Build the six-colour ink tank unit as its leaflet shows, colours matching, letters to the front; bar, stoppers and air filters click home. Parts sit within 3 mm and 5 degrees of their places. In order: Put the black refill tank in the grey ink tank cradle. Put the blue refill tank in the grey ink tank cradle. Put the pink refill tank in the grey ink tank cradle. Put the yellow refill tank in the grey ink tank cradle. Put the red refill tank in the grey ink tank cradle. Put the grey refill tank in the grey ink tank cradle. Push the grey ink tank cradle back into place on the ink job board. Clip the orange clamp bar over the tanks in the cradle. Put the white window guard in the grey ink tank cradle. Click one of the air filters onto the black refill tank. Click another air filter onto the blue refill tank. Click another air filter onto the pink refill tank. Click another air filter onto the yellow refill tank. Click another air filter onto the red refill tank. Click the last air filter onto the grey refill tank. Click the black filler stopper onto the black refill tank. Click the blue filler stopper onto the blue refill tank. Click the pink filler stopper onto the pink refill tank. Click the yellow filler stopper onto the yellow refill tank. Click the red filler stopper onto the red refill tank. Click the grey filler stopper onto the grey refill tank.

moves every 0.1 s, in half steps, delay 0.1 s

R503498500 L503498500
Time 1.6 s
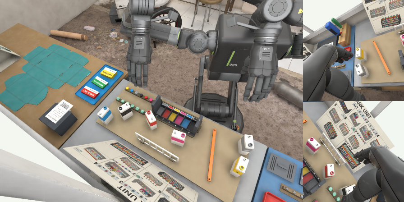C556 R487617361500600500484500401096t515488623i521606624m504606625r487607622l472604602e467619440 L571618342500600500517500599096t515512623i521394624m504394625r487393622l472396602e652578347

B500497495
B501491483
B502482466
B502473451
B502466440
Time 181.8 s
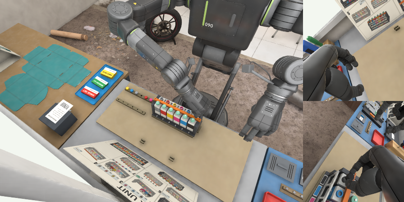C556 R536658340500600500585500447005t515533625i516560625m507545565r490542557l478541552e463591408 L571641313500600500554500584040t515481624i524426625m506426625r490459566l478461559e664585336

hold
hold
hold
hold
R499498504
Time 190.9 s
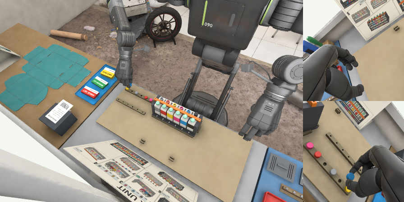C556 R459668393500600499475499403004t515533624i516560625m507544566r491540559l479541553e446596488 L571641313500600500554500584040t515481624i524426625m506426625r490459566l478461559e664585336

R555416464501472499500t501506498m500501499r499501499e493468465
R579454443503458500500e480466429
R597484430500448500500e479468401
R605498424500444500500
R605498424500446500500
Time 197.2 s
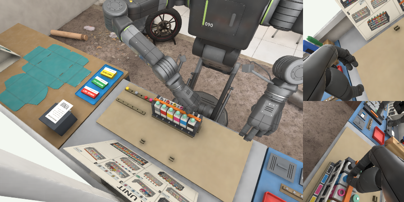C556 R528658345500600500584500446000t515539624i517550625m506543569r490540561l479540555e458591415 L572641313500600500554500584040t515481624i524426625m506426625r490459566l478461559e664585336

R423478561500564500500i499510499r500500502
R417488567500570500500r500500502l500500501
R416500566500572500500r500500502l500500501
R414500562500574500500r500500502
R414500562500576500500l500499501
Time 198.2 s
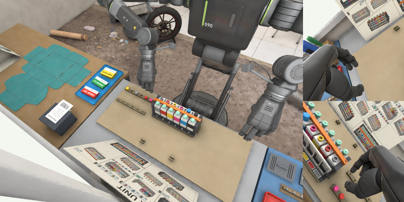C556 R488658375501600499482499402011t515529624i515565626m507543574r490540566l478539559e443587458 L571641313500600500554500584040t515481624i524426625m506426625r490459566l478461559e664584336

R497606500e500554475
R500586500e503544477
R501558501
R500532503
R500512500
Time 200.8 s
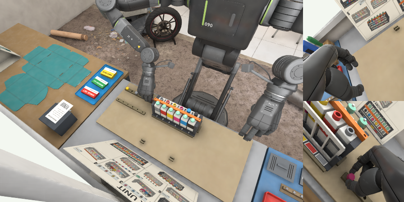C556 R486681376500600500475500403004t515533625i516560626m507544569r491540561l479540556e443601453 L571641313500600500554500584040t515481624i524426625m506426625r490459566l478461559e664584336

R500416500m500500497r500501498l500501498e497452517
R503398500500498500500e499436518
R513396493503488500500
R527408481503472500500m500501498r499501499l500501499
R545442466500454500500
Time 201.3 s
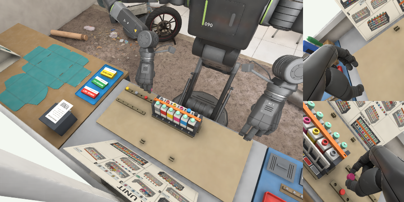C556 R488658375500600500481500402004t515533625i516560626m507544566r491541559l479541553e443588457 L571641313500600500554500584040t515481624i524426625m506426625r490459566l478461559e664584336

R558478456500440500500
R565496451500434500500r500501499
R566498450499432499500e521474428
R566498450499432499500
R565500451500432500500
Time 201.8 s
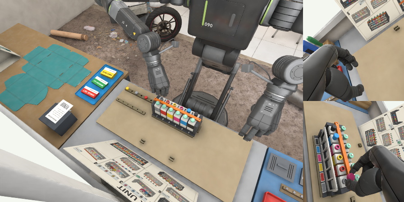C556 R503654363500600500536500407005t515533625i516560626m507545564r490542558l478542553e446580444 L571641313500600500554500584040t515481624i524426625m506426625r490459566l478461559e664584336

R565500451500432500500
R565502454499434499500
R556508463499444499500
R542518471499456499500
R523522486499474499500
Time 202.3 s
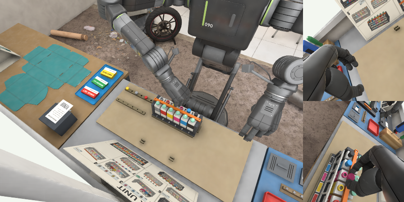C556 R519655350500600500580501440005t515533625i516560626m507545564r490542558l478542553e453584424 L571641313500600500554500584040t515481624i524426625m506426625r490459566l478461559e664584336

R507518499
R499510504
hold
hold
hold
R500500503
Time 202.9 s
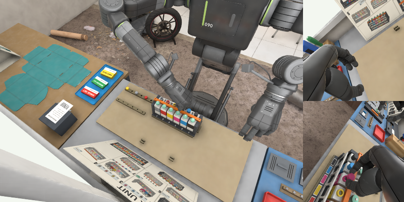C556 R521658349500600500585500447005t515533625i516560626m507545564r490542558l478542553e455590420 L571641313500600500554500584040t515481624i524426625m506426625r490459566l478461559e664584336

R501502504
R500506506
R500508506
R500510503
R499506501
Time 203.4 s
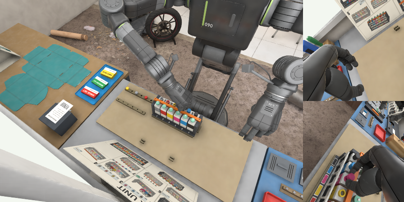C556 R521660349500600500585500447005t515533625i516560626m507545564r490542558l478542553e454590420 L571641313500600500554500584040t515481624i524426625m506426625r490459566l478461559e664584336

R499502501
hold
hold
R500500503t501504499i501496499
R500502503t501500500i500499500
Rt500499500i500501500
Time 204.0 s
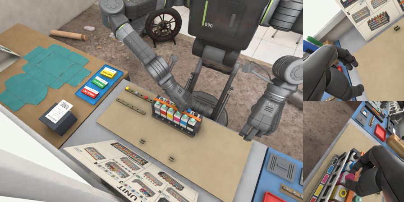C556 R521661349500600500585500447005t515532625i516560626m507545564r490542558l478542553e455591419 L571641313500600500554500584040t515481624i524426625m506426625r490459566l478461559e664584336

Rt500498500i500502500
R500498503t500498500i500503500
R500492503t500497500i500503500
R497480503t500497500i499503500e499484504
R497470503
R499478504t500500499i499502500m500500502r500500502l500500502
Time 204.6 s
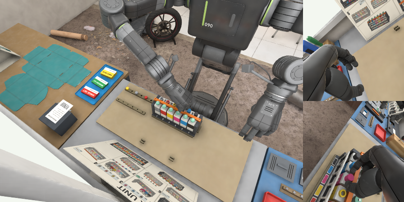C556 R521660349500600500585500447011t515528625i516564626m507545564r490542558l478542553e455590420 L571641313500600500554500584040t515481624i524426625m506426625r490459566l478461559e664584336

R499490504t500501500m500501504r500497503l500500503
Rt500501500m500501505r500497504l500498505
Ri500499499m499499506r500498504l500499503
Rt500503500i501495500m499498507r500501505l501498504
R500496503t500506500i501494500r500501504
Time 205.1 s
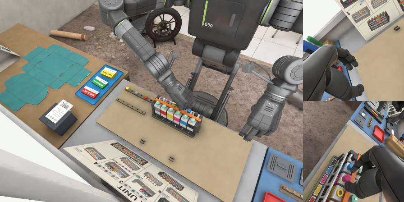C556 R521657349500600500585500447012t515528625i515566626m507545570r490539562l478540557e454588420 L571641313500600500554500584040t515481624i524426625m506426625r490459566l478461559e664584336

R500494503
Rt500505500i501493500
Rt500505500i500494500
Rt500505500i501493500
R500500503t500505500i501494499
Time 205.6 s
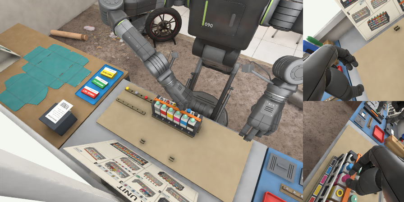C556 R521657349500600500585500447000t515536625i516557626m506543575r490540566l479539560e454588420 L571641313500600500554500584040t515481624i524426625m506426625r490459566l478461559e664584336

R500502503t500505500
R500504503t500503499i500496499
R499510501t501507497i501492497m500500498r500500499l500500499
R499516504t500504498i501494498m500500497r500500497l500500498
R499520504i501494498m500500497l500500497
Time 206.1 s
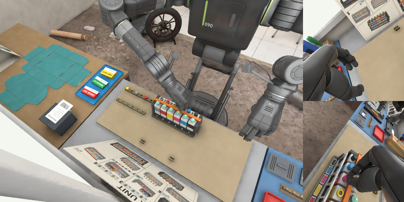C556 R521658349500600500585500447000t515540624i517551626m506543574r490540566l479539559e454589420 L571641313500600500554500584040t515481624i524426625m506426625r490459566l478461559e664584336

R497526506t500508497i501492497m500500497r500500497
R494528506m501500497r500501498l501501498
Rt501508498m501500497r500501498l501501498
Rr500501498l500501498
hold
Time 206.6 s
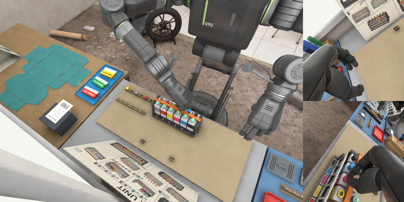C556 R522659349501600498584499446000t515539624i517551625m507543569r490541561l479540555e454590420 L572641313500600500554500584040t515481624i524426625m506426625r490459566l478461559e664584336

R494522506m500501499
R494504506t501504499i501497499m499500501r500500501l500500501
R489482509503502500500t500495499i499506500m499500504r500500503l501499503e496480510
R465468524500518500500t500490500i498513500m500500506r500500504l500499504e481466540
R435464546500534500500t500490500i498513500l500499504e467458577
R413478566500546500500m500500502r500500502l500500502e461462602
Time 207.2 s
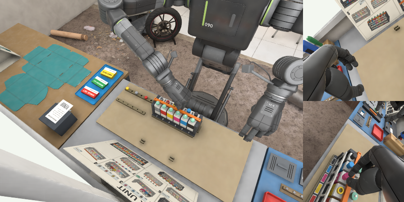C556 R518656351500600500582500442000t515536624i516556625m506543572r490541563l479539557e453586424 L571641312500600501554499584040t515481624i524426625m506426625r490459566l478461559e664584336

R404492571500550500500t500497500r500500502e464474613
R403498570500552500500e473486613
R403500567500552500500e478496619
R402500569500552500500e485510623
R403500570503552500500e494520620
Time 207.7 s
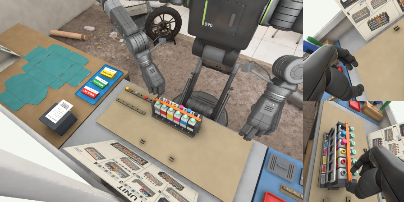C556 R494653368500600499548499412010t515529624i515564625m506544574r490541566l479539559e444580454 L571641313500600500554500584040t515481624i524426625m506426625r490459566l478461559e664584336

R403500570503552500500e501534622
R402500569501552501500e509544616
R402500569501552501500
R402504569501552501500
R413526560501546501500
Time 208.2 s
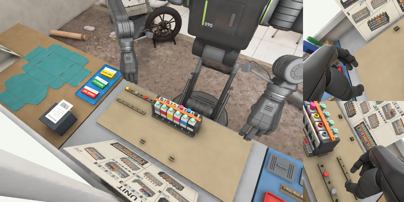C556 R468653386500600499503499400010t515529624i515565625m506544574r490541566l479539559e445589485 L571641313500600500554500584040t515481624i524426625m506426625r490459566l478461559e664584336

R430552549501538501500
R458584529503522500500
R485604510
R499600499
R501580499499500501500
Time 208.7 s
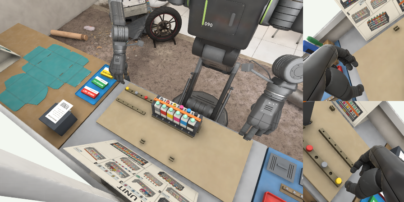C556 R453670397501600500475500403010t515529624i515565625m506544574r490541566l479539559e448596494 L571641313500600500554500584040t515481624i524426625m506426625r490459566l478461559e664584336

R501552499e494516480
R503530500e497514489
R503512500
R500502500
hold
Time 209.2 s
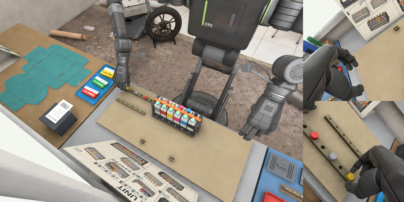C556 R453683397500600500475500403010t515529624i515565625m506544574r490541566l479539559e447599489 L571641313500600500554500584040t515481624i524426625m506426625r490459566l478461559e664584336

hold
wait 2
R501500499t500505500i500495500
R501502499
R501502499i501495500
Rt501500500i500499500
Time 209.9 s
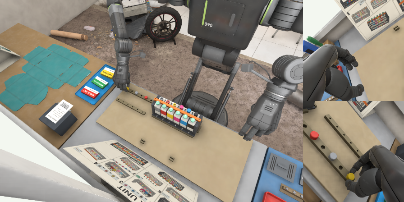C556 R453684397500600499475500403006t515532624i515561626m506544574r490541566l479539559e447599489 L571641313500600500554500584040t515481624i524426625m506426625r490459566l478461559e664584336

Rt501504499i501495499m500500499r500500499l500500499
Rt501507498i501493498m500500497r500500497l500500497
Rl501500497
Rt500508498i501493498m500500497r500500497
R500492500i501493498m500500497r500500497l501501498
R500482500m500500497l500500498
R500462500t501507498m500500497r499500497l500500498
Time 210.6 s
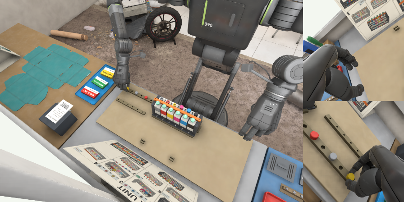C556 R453683397500600500475500403004t515533624i516560626m506544570r491541562l479540556e447599489 L571641313500600500554500584040t515481624i524426625m506426625r490459566l478461559e664584336

R500444500m500500497l500500498
R500416500
R504396499m500500497r500501498l500501499
R520394489501490499500
R539410474501476499500
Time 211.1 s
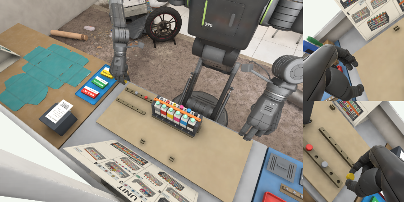C556 R453666397500600499475499403004t515533624i516560626m506544566r490541559l478540553e449596496 L571641313500600500554500584040t515481624i524426625m506426625r490459566l478461559e664584336

R565446454501462501500
R584478437501450501500e473474422 Le500502500
R594496430500444500500e474472401
R594498430500444500500
R597500433500442497500
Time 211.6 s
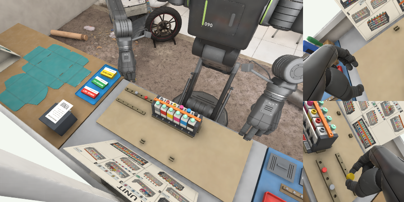C556 R470653384499600500511500401004t515533624i516560626m506544564r490541558l478541553e445591482 L571641313500600500554500584040t515481624i524426625m506426625r490459566l478461559e664584336

R596498434499444499500
R596498434499444499500
R596500434500444500500e509494377
R596500434500444500500e519498378
R594500436499444499500e529506380
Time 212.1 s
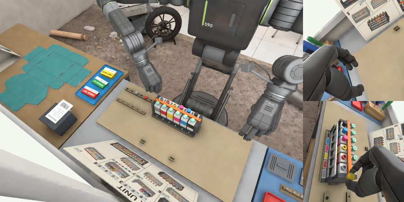C556 R496654367500600501559501419004t515533624i516560626m506544564r490541558l478541553e443588451 L571641313500600500554500584040t515481624i524426625m506426625r490459566l478461559e664584336

R577508447499454499500e530520401
R560516458499464499500e526530425
R532520479499480499500e518520456
R510520496e507512484
R499510504e500508500
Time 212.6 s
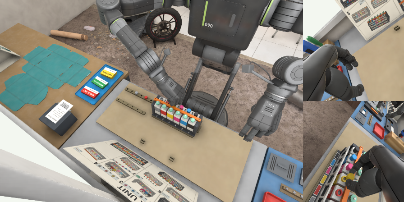C556 R514656354500600501584500446004t515533624i516560626m506544564r490541558l478541553e450592427 L571641313500600500554500584040t515481624i524426625m506426625r490459566l478461559e664584336

R497504506
hold
hold
hold
R500502503
R500504503
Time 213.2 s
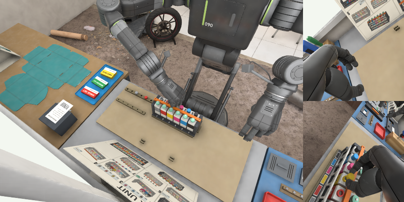C556 R514659354500600500585500447004t515533624i516560626m506544564r490541558l478541553e450593427 L571641313500600500554500584040t515481624i524426625m506426625r490459566l478461559e664584336

R500508503
R500508503
R500508503
R500506503
hold
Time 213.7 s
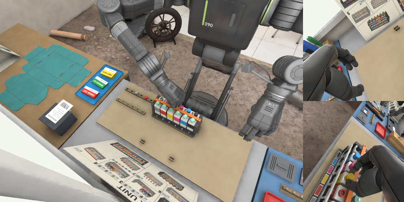C556 R514660354501600500585500447004t515533624i516560626m506544564r490541558l478541553e450594427 L571641313500600500554500584040t515481624i524426625m506426625r490459566l478461559e664584336

hold
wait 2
R499500501t502505499i501495499r500501499l500500499
R499502501t500502500i500498500r500501500l500500499
Rt500499500i500501500r500499500l500500501
Rr500499500l500500501
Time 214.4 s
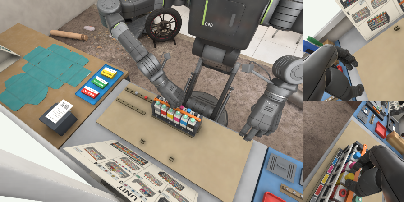C556 R514661354501600500584500446005t515532624i516560626m506544564r490542557l478541552e450595427 L571641313500600500554500584040t515481624i524426625m506426625r490459566l478461559e664584336

R500498503t500498500i500502500
R500492503t500498500i500503500
R499480504t500497500
R499472504t500499500
R500478503i499502500m500500502r500500502l501500501
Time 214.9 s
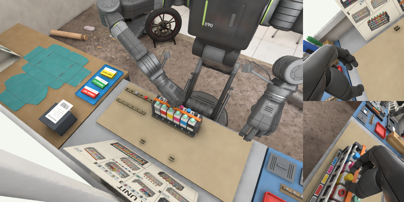C556 R514659354500600500584500446010t515529624i516564626m506544564r490541558l478541553e450594427 L571641313500600500554500584040t515481624i524426625m506426625r490459566l478461559e664584336

Rm500500504r500499504
R500498503l500500502
Rm500498504
Rm500498504r500500502l500500502
Rm500499504r500500502
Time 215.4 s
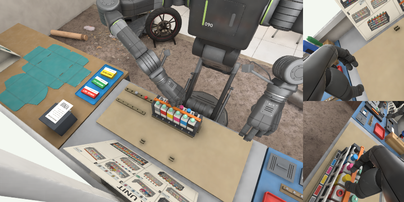C556 R514657354500600500584500447010t515529624i515566626m507542569r490540561l478541555e450593428 L571641313500600500554500584040t515481624i524426625m506426625r490459566l478461559e664584336

R500496503t500505500i501493500m500502504r500500504l501498504
R500494503
Rt500505500i501493500
Rt500504500i501493500l500500501
Rt500504500i501493500
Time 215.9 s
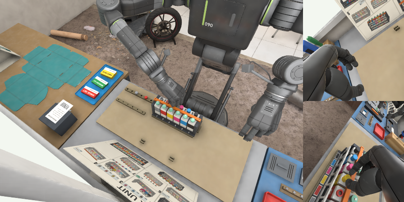C556 R514657354500600500584500447002t515534624i516558626m507544574r490540566l479539559e450593428 L571641313500600500554500584040t515481624i524426625m506426625r490459566l478461559e664584336

Rt500504500i501493499
R500500503t500505500
R500502503t500505500
R500508503t500505500
R500514503t500505498i500494498
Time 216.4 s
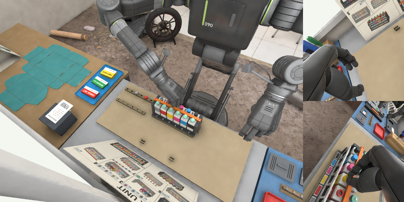C556 R514657354500600500584500446000t515540625i517552626m507544574r490540566l479539560e450593428 L571641313500600500554500584040t515481624i524426625m506426625r490459566l478461559e664584336

R497520503m500500498r500501498l500501498
R496526504t501507497i502490497m500500497r500500497l501500497
R496528504m500500497r500500497l501500497
R496528504501500501500m500500497r500500497l501500498
Rm500500497l500501498
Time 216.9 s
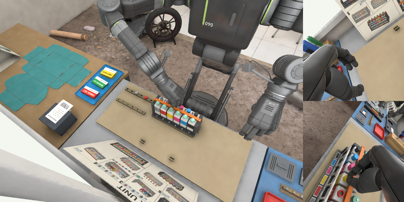C556 R514659354501600499584499446000t516540624i518551626m507544571r490540563l479539557e450594428 L572641313500600500554500584040t515481624i524426625m506426625r490459566l478461559e664584336

Rt500509497i501490496m500500497r500501498
hold
R496514504t500508497i501491496r500500499l500500499e500498500
R496492504t500501499i499500499m500500502r500499501l500499501e500486500
R485474513503514500500t500492500i498509500m500500505r500498503l500500502
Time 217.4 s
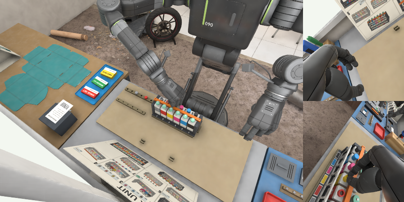C556 R514659354500600499584499446000t515540624i517552626m507544567r490541560l479540555e450594428 L572641313500600500554500584040t515481624i524426625m506426625r490459566l478461559e664584336

R462464530500538500500t500489500i498513500m500500506l500500502
R441468546499560501500r500500502l500500502
R433484554500568500500r500500502l500500502
R433496554499572499500
R431500553500572500500r500500502l500500502
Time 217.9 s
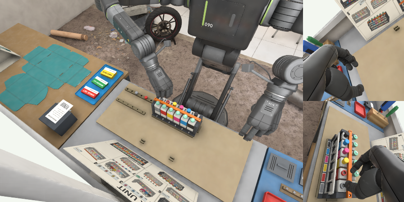C556 R501653363500600500554500416010t515529624i515564625m507544574r490539564l478540558e445585443 L571641313500600500554500584040t515481624i524426625m506426625r490459566l478461559e664584336

R431500553500574500500r500501501
R430500551500574500500l501499501
R434512550500570500500e496520564
R437532547501566499500e499522547
R452564534503550500500
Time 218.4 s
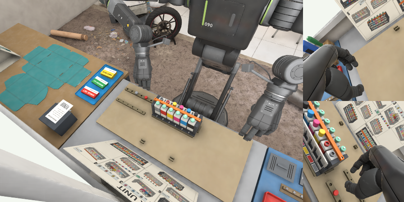C556 R484655377500600499491499400011t515529624i515564625m507544574r491540566l479539560e443588465 L571641313500600500554500584040t515481624i524426625m506426625r490459566l478461559e664584336

R477598514501524501500
R494610503
R500596500
R500570500e501530479
R501544501
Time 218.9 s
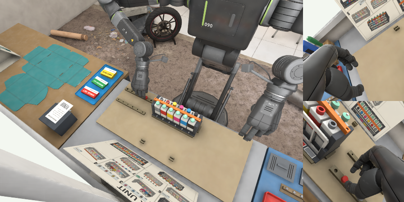C556 R479679380500600500475500403011t515529624i515564625m507544574r491540566l479539560e442599464 L571641313500600500554500584040t515481624i524426625m506426625r490459566l478461559e664584336

R501522501
hold
hold
hold
R501500501t500504500i500496500
R501502501
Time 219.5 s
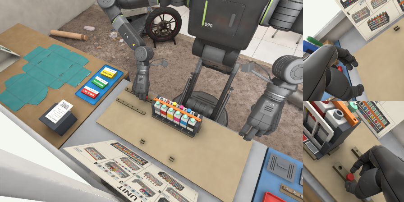C556 R479683380500600500475500403010t515529624i515564625m507544574r491540566l479539560e442602463 L571641313500600500554500584040t515481624i524426625m506426625r490459566l478461559e664584336

Ri500495500
R500500500t500503500i501495500
Ri501497499
Rt500506498i501494497m500500497r500500497l500500498
Ri501494498
Rt501508498i501493498m500500497r500500497l501500497
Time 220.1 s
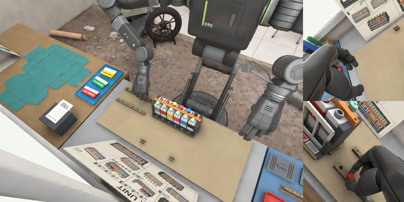C556 R479684380500600500475500403005t515532624i516560625m507544573r491540565l479539559e442602462 L571641313500600500554500584040t515481624i524426625m506426625r490459566l478461559e664584336

R500492500m500500497r500500497
R500480500m500500497l501500497
R500462500m500500497r499500497
R500444503
R500418500m500500497r500501498l500501498
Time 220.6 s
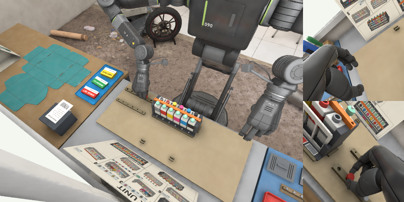C556 R479680380500600500475500403005t515533624i516560625m507544568r491540560l480539555e442601463 L571641313500600500554500584040t515481624i524426625m506426625r490459566l478461559e664584336

R501396499500498500500e500446520
R511394494500486500500
R523408486501472499500m500500499r499501499l500501499
R535444473501456499500
R545478463500440500500
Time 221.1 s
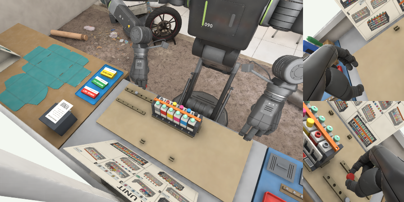C556 R481656379500600500485500401005t515533624i516560625m507544565r490541558l479540553e443589468 L571641313500600500554500584040t515481624i524426625m506426625r490459566l478461559e664584336

R552496459500432500500
R552498459500432500500
R551500460500432500500r500501499e508480432
R552500461499432499500
R552498461500434500500
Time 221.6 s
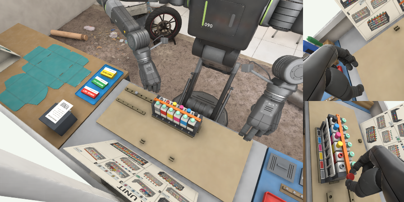C556 R494654368500600501542501409005t515533624i516560625m507544565r490541558l479541552e444584454 L571641313500600500554500584040t515481624i524426625m506426625r490459566l478461559e664584336

R551500463500434500500
R544508467499442499500
R535520476499454499500
R520522489499474499500
R507518499
